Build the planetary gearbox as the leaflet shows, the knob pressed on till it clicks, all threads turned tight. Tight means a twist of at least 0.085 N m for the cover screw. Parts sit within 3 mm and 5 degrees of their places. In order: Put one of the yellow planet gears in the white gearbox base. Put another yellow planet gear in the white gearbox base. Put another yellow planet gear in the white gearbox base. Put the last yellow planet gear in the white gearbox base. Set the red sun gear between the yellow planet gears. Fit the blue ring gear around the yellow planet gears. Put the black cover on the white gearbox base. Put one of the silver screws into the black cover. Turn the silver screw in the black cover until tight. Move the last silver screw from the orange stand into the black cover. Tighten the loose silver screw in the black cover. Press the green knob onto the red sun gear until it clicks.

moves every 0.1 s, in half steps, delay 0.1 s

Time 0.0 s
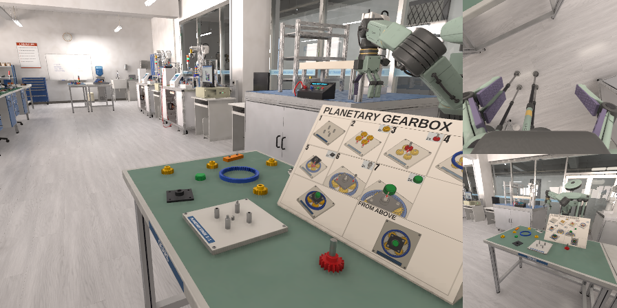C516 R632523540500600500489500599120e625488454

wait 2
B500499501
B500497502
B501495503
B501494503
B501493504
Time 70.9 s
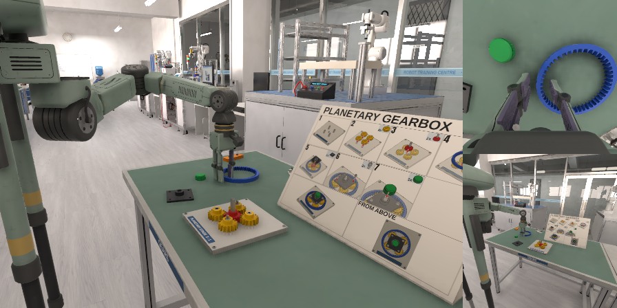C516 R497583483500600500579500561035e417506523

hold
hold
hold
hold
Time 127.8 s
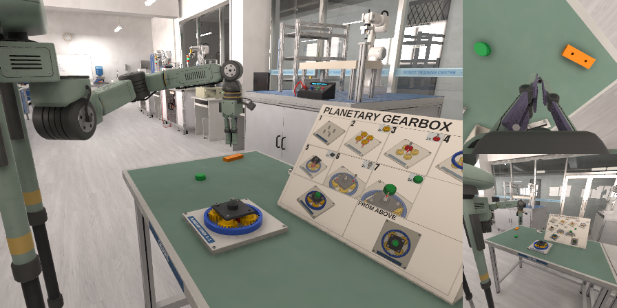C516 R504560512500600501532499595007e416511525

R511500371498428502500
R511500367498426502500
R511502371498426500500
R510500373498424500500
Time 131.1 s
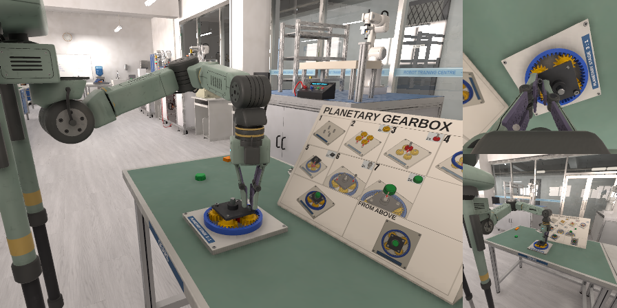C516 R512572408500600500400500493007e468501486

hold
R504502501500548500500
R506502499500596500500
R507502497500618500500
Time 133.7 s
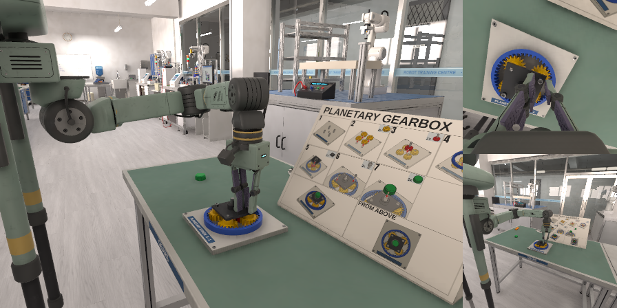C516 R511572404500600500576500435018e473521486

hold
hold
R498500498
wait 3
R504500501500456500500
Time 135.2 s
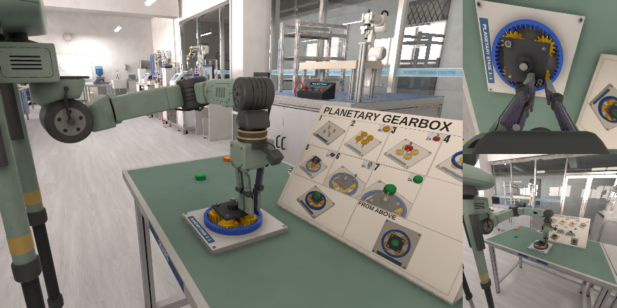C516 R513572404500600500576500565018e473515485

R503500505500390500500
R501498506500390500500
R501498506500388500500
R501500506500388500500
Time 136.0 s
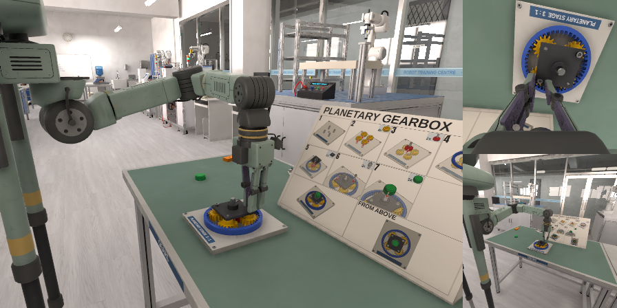C516 R514572407500600500432500573018e471508486

R498500502500476500500
hold
hold
hold
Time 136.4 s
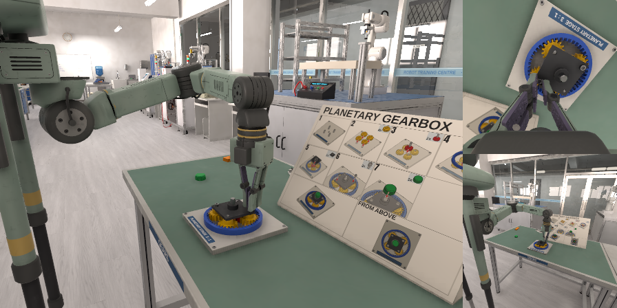C516 R513572407500600500419500558008e470506486

hold
hold
R500500500500508500500
R502500498500546500500
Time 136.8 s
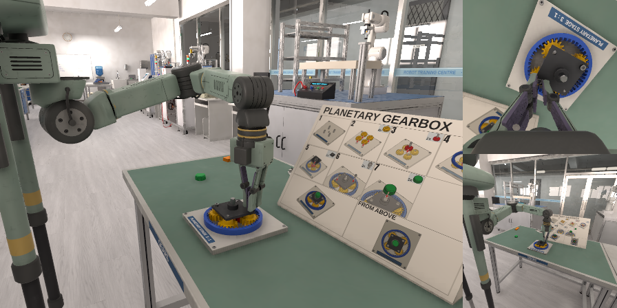C516 R513572407500600500419500559008e470506486

R503500497500586500500e508526500
R503500495500604500500
R503500495500610500500
R501500494500610500500
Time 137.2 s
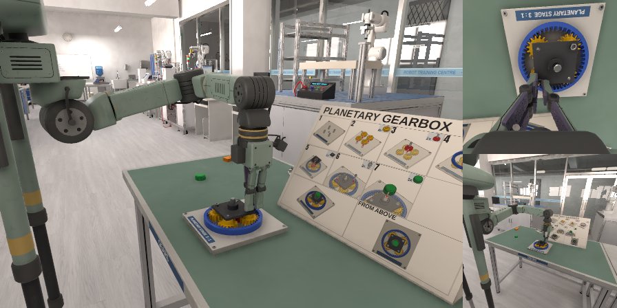C516 R514572406500600500468500595007e471510486

R499500494500610500500
R499500494498610500500
R497500495498612500500
R497500495500608500500
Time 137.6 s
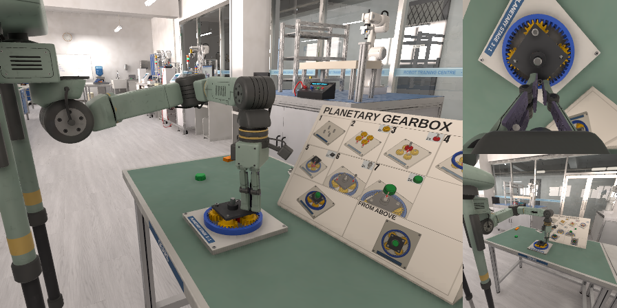C516 R514572405500600500547500588007e472513485

R495500495500608500500
R495500497500608500500e504524499
R494500499500608500500
R494500499500612500500
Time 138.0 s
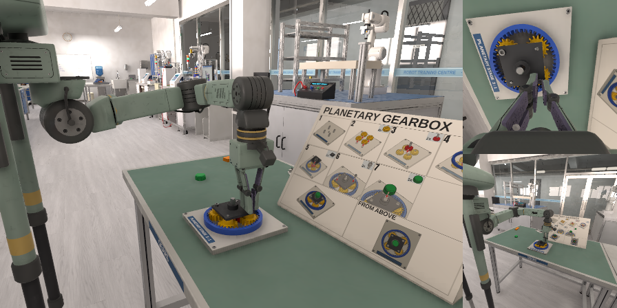C516 R513572404500600500596500528007e473517485

R494500501500610500500
R494500501500608500500
R493500503500604500510
R496500501500564500509
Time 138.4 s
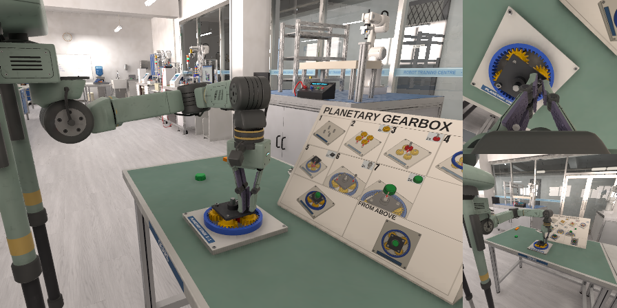C516 R511572404500600500587500450007e473520486

R498500502500524502500
R500500500
R502500500500500500500
hold
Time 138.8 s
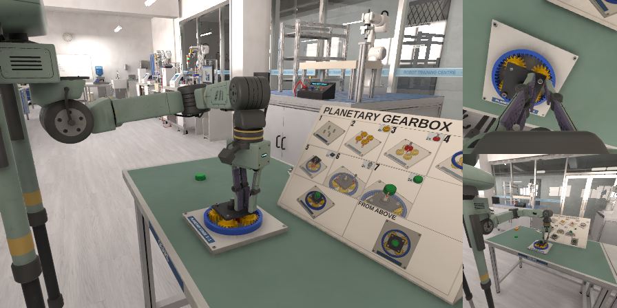C516 R511572405500600500576500434017e473521486

hold
hold
R502500498500454500500
R505500495500408500500
R507500495500390500500
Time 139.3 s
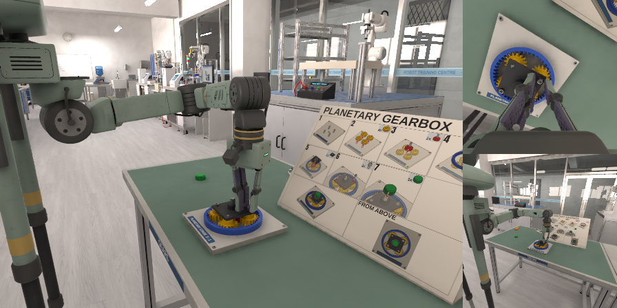C516 R512572404500600500588500452017e473520486

R506500499500386500500e501492496
R506500501500386500500
R506500501500386500500
R505500503500390500500
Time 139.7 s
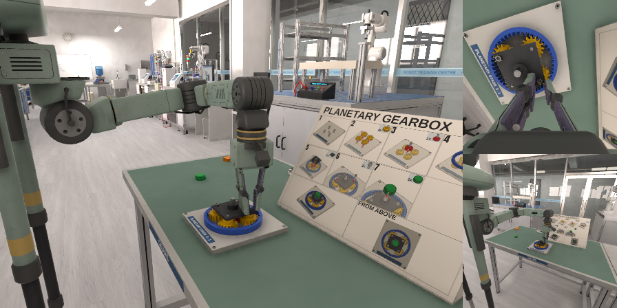C516 R513572404500600500594500533017e473518485

R505500505500388500500
R505500505500388500500
R503500505500388500500
R501500506500388500500e495488505
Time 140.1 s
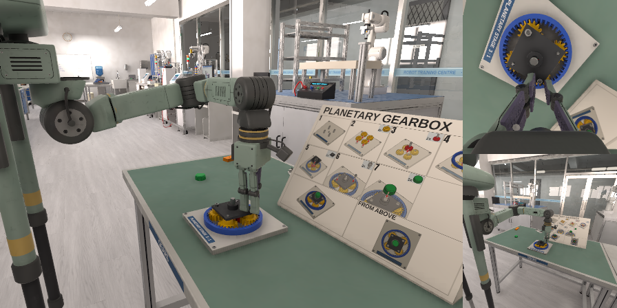C516 R514572405500600500540500592017e473514485

R501500506500388500500
R499500506500390500500
R497500505500388500500
R495498505500386500500
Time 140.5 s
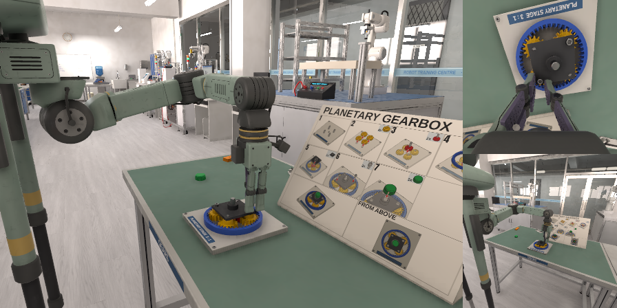C516 R514572406500600500460500592017e471510486

R495500505500396500483
R497500503500434500500
R500500502500476500500
hold
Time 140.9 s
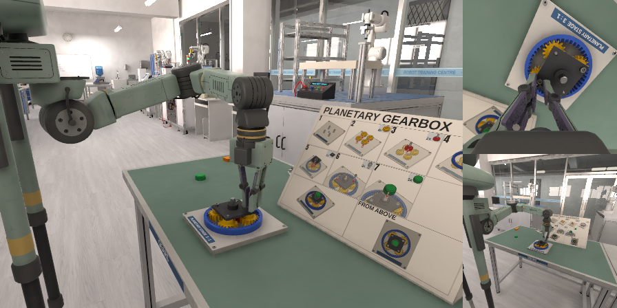C516 R513572407500600500415500553008e470506486

hold
hold
hold
hold
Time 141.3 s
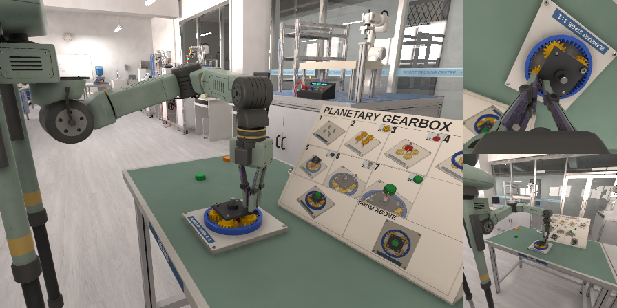C516 R513572407500600500415500553008e470506486

R500500500500506500500
R502500498500546500500e503518503
R503500497500588500500
R503500495500608500500
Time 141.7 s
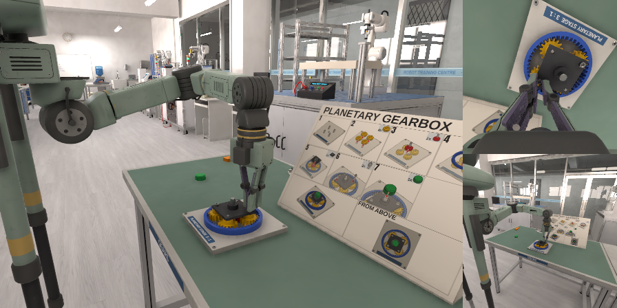C516 R513572407500600500429500571007e470507486

R503500495500612500500
R501500494500610500500
R501500494500612500500
R499500494500612500500
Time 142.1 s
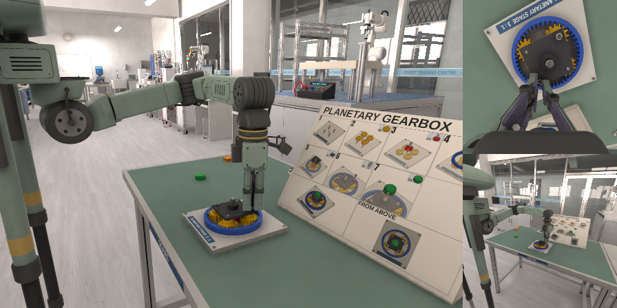C516 R514572406500600500504500600007e472512486

R497500493500610500500
R497500493500610500500
R495500495500614500500e504524501
R495500495500614500500
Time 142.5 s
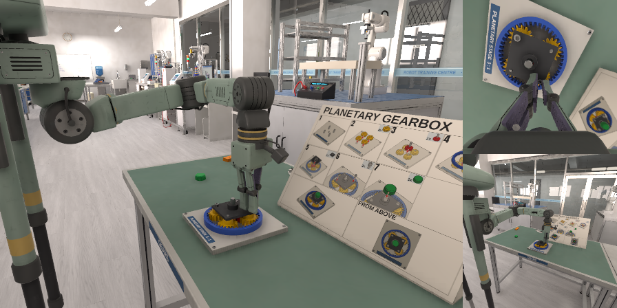C516 R513572405500600500575499566007e473515485

R495500497500612502500
R492500498500612502500
R492500498500614500500
R494500501500612500500
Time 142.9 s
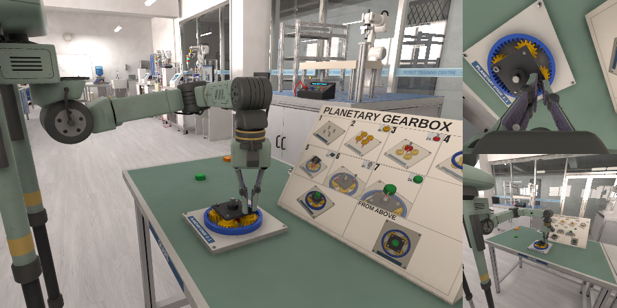C516 R512572404500600500599500489007e473519485

R494500501500602502510
R496500501500568502500
hold
hold
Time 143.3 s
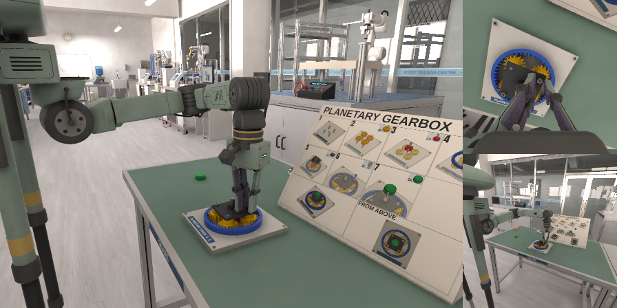C516 R511572404500600500576500434018e473521486

R500500500
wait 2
R502500498500454500500
R507500497500408500500e500494498
R509500498500388500500
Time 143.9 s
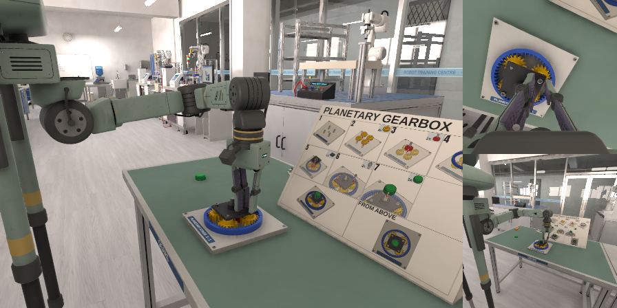C516 R511572404500600500583500444018e473520486

R506500499500388500500
R506500501500386500500
R506500501500386500500
R505500503500388500500e500492498
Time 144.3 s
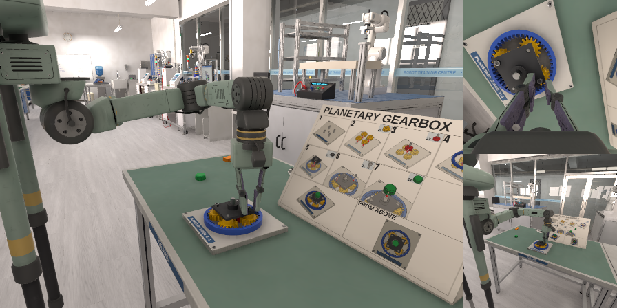C516 R513572404500600500597500523018e473517485

R505500503500388500500
R505500505500386500500
R503500507500390500500
R501498506500388500500
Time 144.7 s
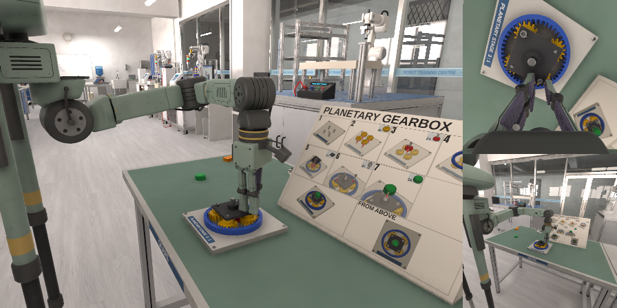C516 R514572405500600500549500587018e473515485

R501500506500388500500
R499500506500388500500
R497500505500386500500
R495500505500388500500e493484503
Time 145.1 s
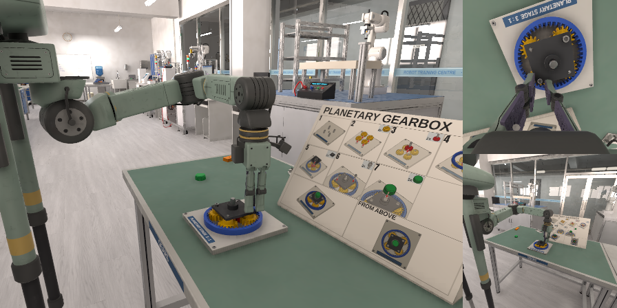C516 R514572406500600500469500595018e471510486

R495500505500396500482
R497500503500434500500
R500498502500476500500
R500500500
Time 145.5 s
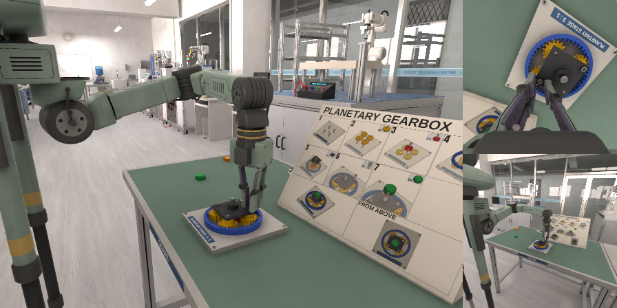C516 R513572407500600500415500553012e470507487

hold
hold
hold
hold
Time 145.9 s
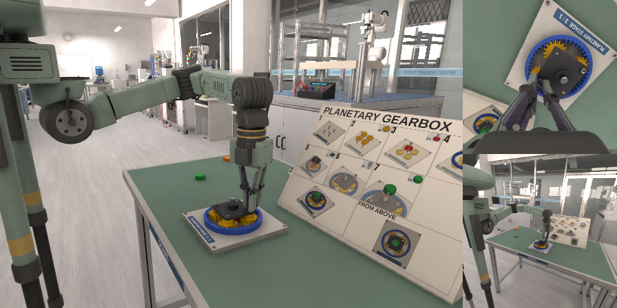C516 R513572407500600500415500552008e470507487

R500500500500508500500
R502500498500546500500
R503500497500588500500
R503500495500606500500
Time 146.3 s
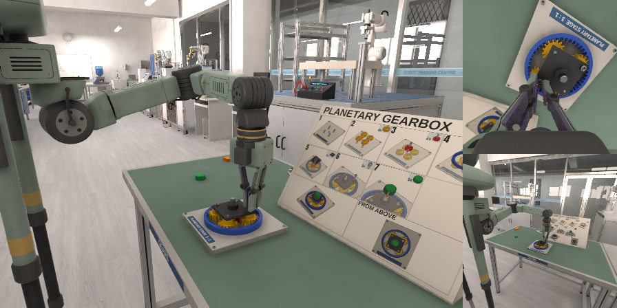C516 R513572407500600500423500563007e470508487

R503500495500612500500
R501500494500614500500
R499500494500614500500
R497500493500612500500e507522497
